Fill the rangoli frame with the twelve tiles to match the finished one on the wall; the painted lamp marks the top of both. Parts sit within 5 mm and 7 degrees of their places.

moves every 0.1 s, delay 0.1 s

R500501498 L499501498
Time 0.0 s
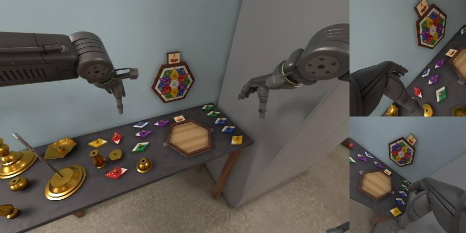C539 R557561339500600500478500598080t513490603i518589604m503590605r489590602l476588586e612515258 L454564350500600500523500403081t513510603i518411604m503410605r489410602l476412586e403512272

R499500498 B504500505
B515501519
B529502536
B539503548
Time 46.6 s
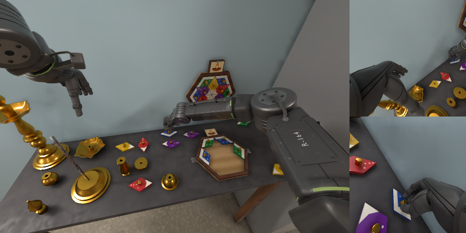C539 R492629379500600500446500584010t513529604i520552605m505552605r492534555l482533549e562552321 L438550331501600500522500402081t513510603i518411604m503410605r489410602l476412586e390508251

Rt500504500i500496500m500495500
Rt500499500i500498500m500495500
Rt500501499m500499499
Rt500506498i500497499m500499499r500500499l500500499
Rr500500498l500500498
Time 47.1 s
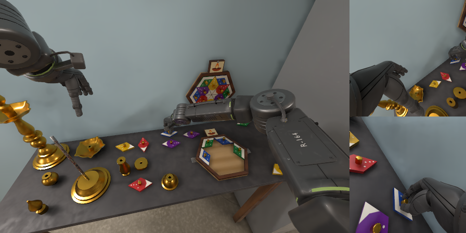C539 R492630379500600500446500584007t513529605i520550606m505547606r492534556l482533550e562553321 L438550331501600500522500402081t513510603i518411604m503410605r489410602l476412586e390508251

Rr500500497
R500496497t500505499m500498499l500500498
R500488497i499497499r500500498
R505477494500499500500t501504499r500501498l500501498e508486498
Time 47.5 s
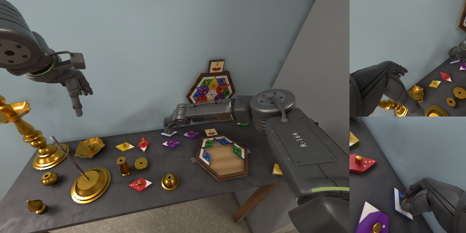C539 R492630379500600500446500584006t513531604i520550606m505548605r492534553l482533548e562553321 L438550331501600500522500402081t513510603i518411604m503410605r489410602l476412586e390508251

R514464488500497500500
R529462479500494500500
R544470469500490500500
R557483460500487500500
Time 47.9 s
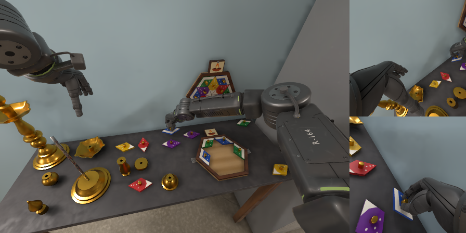C539 R496621377500600500444500583006t513530605i520550606m505548605r492534551l482534546e568547320 L438551331501600500522500402081t513510603i518411604m503410605r489410602l476412586e390508251

R566493454500486500500e570494465
R571498451499485500500e571499457
R573500449499484499500e570509449
R573500448499484499500
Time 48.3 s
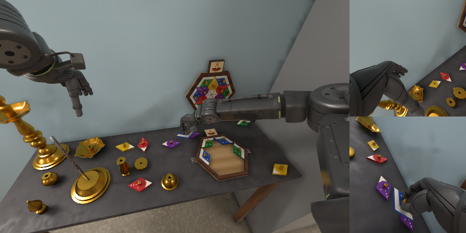C539 R515617364500600501433499574006t513530605i520550606m505548605r492534551l482534546e590544309 L438550331501600500522500402081t513510603i518411604m503410605r489410602l476412586e389508251

R573500448499484499500
R573500448499484500500
R573500449499484500500
R569502451499485500500
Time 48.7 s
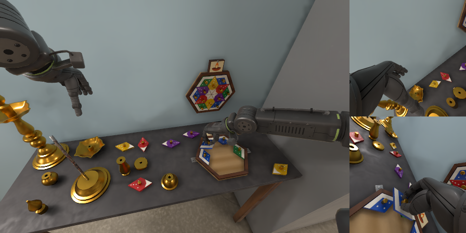C539 R539616348500600501421500561006t513530605i520550606m505548605r492534551l482534546e612549288 L438550331501600500522500402081t513510603i518411604m503410605r489410602l476412586e389508251

R562504456499486500500
R549510464499488499500
R535517475499492499500
R521520485499495499500
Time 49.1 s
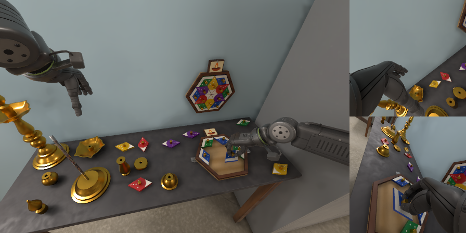C539 R559617334500600501412499548006t513530605i520550606m505548605r492534551l482534546e622556265 L438550332501600500522500402081t513510603i518411604m503410605r489410602l476412586e389508251

R510518492
R504513495
hold
hold
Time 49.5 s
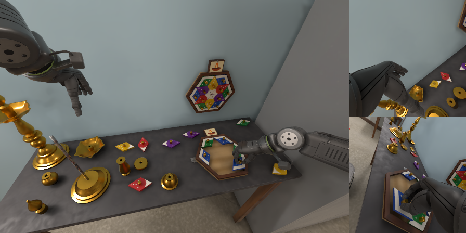C539 R565623331500600500410500544006t513530605i520550606m505548605r492534551l482534546e623558261 L438550332501600500522500402081t513510603i518411604m503410605r489410602l476412586e389509251

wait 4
R498499499
hold
hold
R499499499
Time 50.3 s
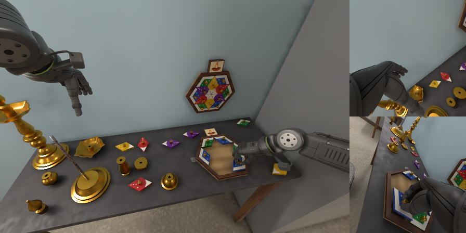C539 R565624331500600500410500544006t513530605i520550606m505548605r492534551l482534546e623558261 L438550332501600500522500402081t513510603i518411604m503410605r489410602l476412586e389508251

R499499499t501505498m500499500
hold
hold
R499500499
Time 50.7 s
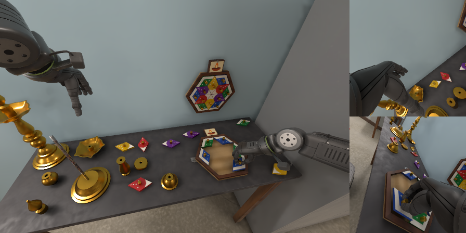C539 R565624331500600500410500544006t513531604i520550606m505548606r492534551l482534546e623557261 L438550332501600500522500402081t513510603i518411604m503410605r489410602l476412586e389508251

R500502499
R500505499
R501506498
R501507498
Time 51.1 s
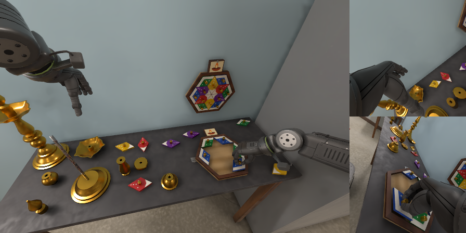C539 R565625331500600500410500544006t513531604i520550606m505548606r492534551l482534546e623557261 L438550332501600500522500402081t513510603i518411604m503410605r489410602l476412586e389508251

R501507497
R500506497t500502500i500498500m500499500
Rt500501500i500499500m500499500
R499502498t500499500i500501500m500501500
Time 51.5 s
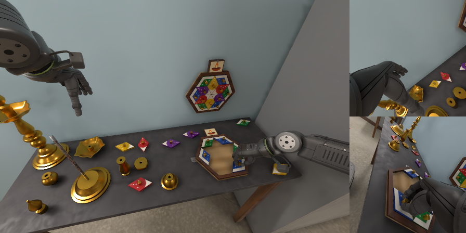C539 R566627331500600500410500544006t513530604i520550606m505549606r492534551l482534546e623557262 L438550332501600500522500402081t513510603i518411604m503410605r489410602l476412586e389508251

Rt500498500i500502500m500502500
R499500498t500497500i500503500m500503500
Rt500497500i500503500m500503500
Rt500494500i500505500m500507500r500500502l500500501
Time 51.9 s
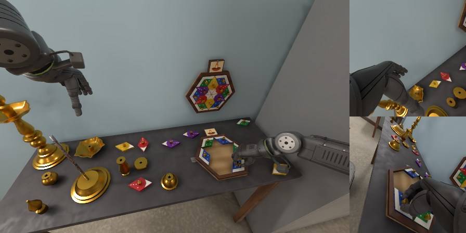C539 R566628330500600500410500544011t513528604i520553606m505551606r492534551l482534546e623557262 L438550332501600500522500402081t513510603i518411604m503410605r489410602l476412586e389508251

Rm500506499r500499502
Rr500499503l500500501
Rt500498500i499501499r500500502l500500501
Rr500500502l501499503
hold
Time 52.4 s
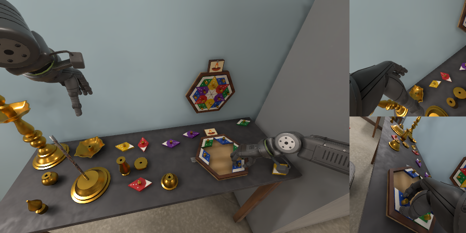C539 R566628330500600500410500544021t513523604i520557606m505557605r492534554l482534547e623557262 L438550332501600500522500402081t513510603i518411604m503410605r489410602l476412586e389508251

Rl500500501
Rl500500501
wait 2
R501491498501501501500 L499500499500500501500
R504481498501503501500
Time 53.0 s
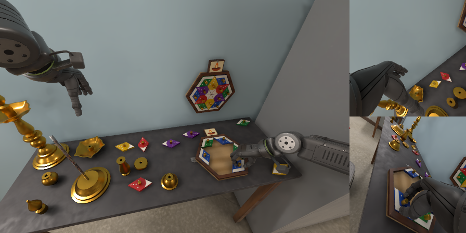C539 R566628330500600500410500544022t513522604i519557605m505557605r492534555l482533550e623557262 L438550332501600500522500402081t513510603i518411604m503410605r489410602l476412586e389508251

R516469498501510501500
R531464497500518500500
R552470496500531500500
R569482494499541500500 L499500497
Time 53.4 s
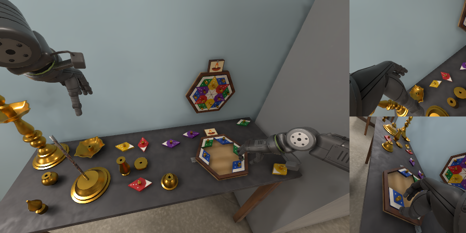C539 R572619330499600501416499555022t513522604i519557605m505557605r492534555l482533550e624559255 L438550332500600500522500402081t513510603i518411604m503410605r489410602l476412586e389508251

R580494494499548500500
R581500494499549500500 L499500498
R571505495500543500500e497501470
R555509495500534499500e497504483
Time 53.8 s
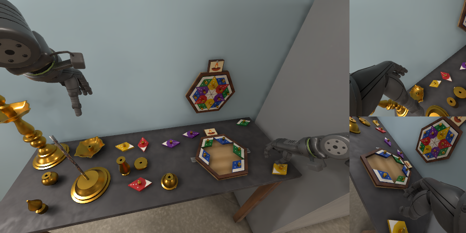C539 R596616329499600500454499589022t513522604i519557605m505557605r492534555l482533550e623560238 L438550332500600500522500402081t513510603i518411604m503410605r489410602l476412586e389508251

R535510497500522499500e499502493
R518508498500512499500e500501500
R507505499
hold
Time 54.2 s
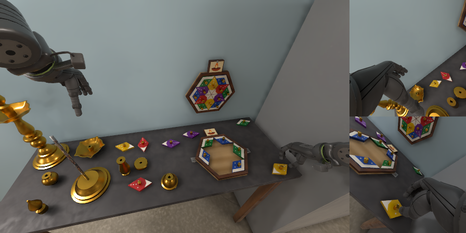C539 R608619328499600500477500597022t513522604i519557605m505557605r492534555l482533550e622561232 L438550332500600500522500402081t513510603i518411604m503410605r489410602l476412586e389508252

hold
hold
R499506498t500502500i500499500m500498500
R499513498500500499500t500504500i500496500m500496500
R499521498m500496500
